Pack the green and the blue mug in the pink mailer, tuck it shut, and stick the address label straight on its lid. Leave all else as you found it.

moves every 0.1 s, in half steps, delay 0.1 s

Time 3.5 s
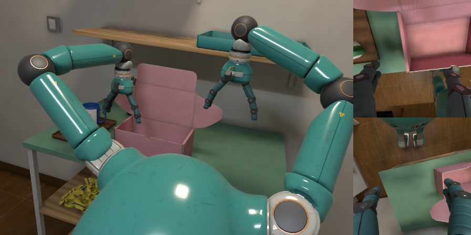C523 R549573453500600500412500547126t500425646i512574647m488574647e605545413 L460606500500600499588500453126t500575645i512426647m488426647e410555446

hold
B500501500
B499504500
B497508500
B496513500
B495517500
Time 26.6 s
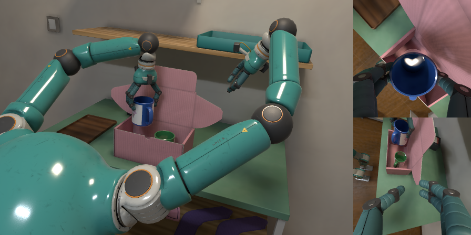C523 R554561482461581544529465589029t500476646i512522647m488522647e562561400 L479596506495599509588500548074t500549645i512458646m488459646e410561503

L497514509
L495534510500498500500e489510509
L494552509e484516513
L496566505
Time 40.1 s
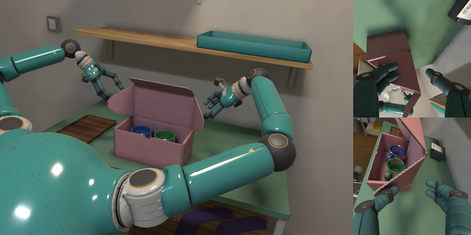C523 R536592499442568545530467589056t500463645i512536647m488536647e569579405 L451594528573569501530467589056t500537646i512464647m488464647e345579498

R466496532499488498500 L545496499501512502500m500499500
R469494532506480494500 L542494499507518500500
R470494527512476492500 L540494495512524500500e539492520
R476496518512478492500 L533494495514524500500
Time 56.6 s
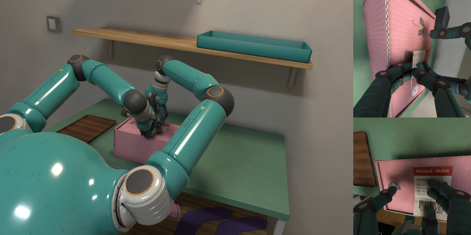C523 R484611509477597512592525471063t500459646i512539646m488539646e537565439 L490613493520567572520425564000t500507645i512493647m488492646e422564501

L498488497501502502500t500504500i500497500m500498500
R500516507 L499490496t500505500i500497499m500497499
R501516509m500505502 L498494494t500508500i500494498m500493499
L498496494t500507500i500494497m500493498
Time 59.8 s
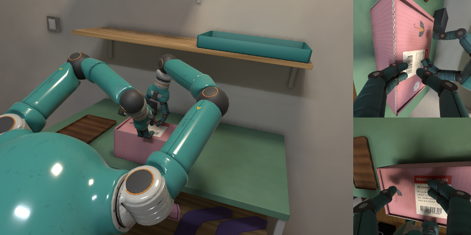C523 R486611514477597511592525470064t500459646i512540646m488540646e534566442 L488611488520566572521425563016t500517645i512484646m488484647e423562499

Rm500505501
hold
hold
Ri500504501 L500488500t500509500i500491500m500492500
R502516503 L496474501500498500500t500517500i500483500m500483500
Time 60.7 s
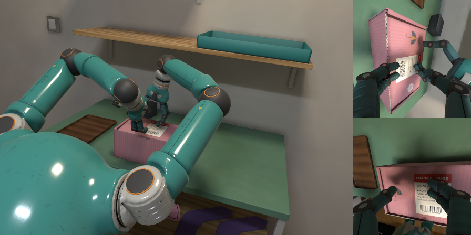C523 R485611511477597512592525471064t500459646i512540647m488540646e536566441 L478602492520566572520425563057t500538645i512464646m488464647e412558501

R484518458 L411470546e390500522
R487518458499500503500 L410474552e383510519
R487518458499500503500m500505502 L415476556e381516511
R484516458501500502500 L415476560e380522502
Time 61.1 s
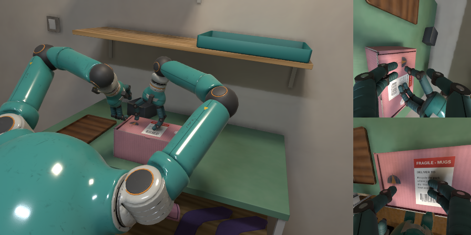C523 R482612503478597513593525472064t500459646i512540647m488540646e540563436 L459596503520566572520425563059t500539645i512462647m488463647e386560504

R486516461 L416478562e381528494
R488512467 L421480561e389530487
R492498477i500502500m500507501 L436484549e412526483
R497478488i500501500 L455490534
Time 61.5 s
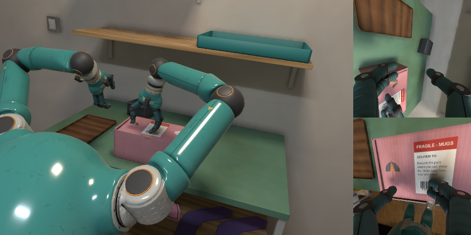C523 R479611496478597513593525472066t500459646i512543647m488541648e542562433 L442592515520567572520425564059t500539645i512462647m488463647e363566502

R511456495i500498500 L478494517
R527442494m500497499e506480480
R558448490i500497500m500495499e520484465 L500500500
R587458486
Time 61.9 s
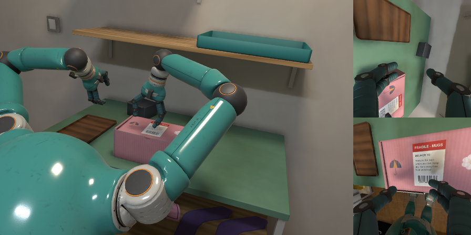C523 R486601495477596514592526472065t500459646i512541647m488542647e544558428 L439591517520567572520425563059t500539645i512462647m488463647e359567501

R600464485
R606464486
R607466485
R604466484
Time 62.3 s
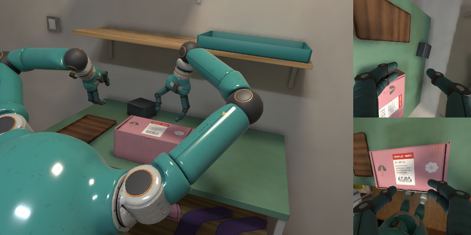C523 R509593492477596514592526472064t500459646i512540647m488540647e553560419 L439591517520567572520425563059t500539645i512462647m488463647e359567501

R584474486e517500472
R558482490e508496480
R528490496
R509498499
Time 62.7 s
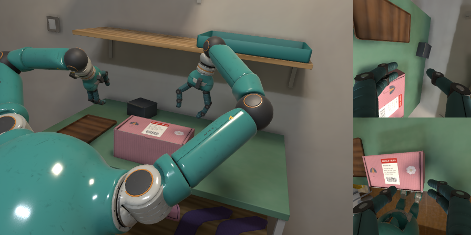C523 R522588489477596514592526472064t500459646i512540647m488540647e555560415 L439591517520567572520425563059t500539645i512462647m488463647e359567501

hold
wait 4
L500498500
hold
hold
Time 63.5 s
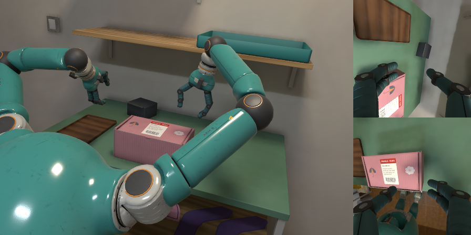C523 R523588489477596514592526472064t500459646i512540647m488540647e555560415 L439591517520567572520425563059t500539645i512462647m488463647e359567501

hold
hold
hold
hold
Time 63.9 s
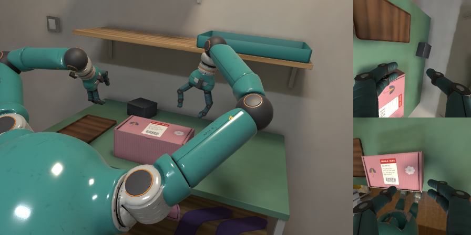C523 R522588490477596514592526472064t500459646i512540647m488540647e555560415 L439591517520567572520425563059t500539645i512462647m488463647e359567501

hold
hold
hold
hold
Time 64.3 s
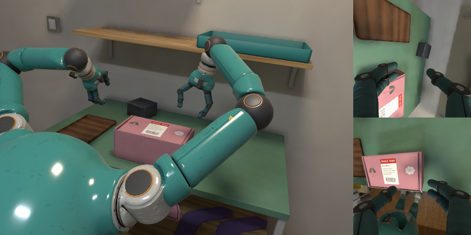C523 R522588490477596514592526472064t500459646i512540647m488540647e555560415 L439591517520567572520425563059t500539645i512462647m488463647e359567501

done
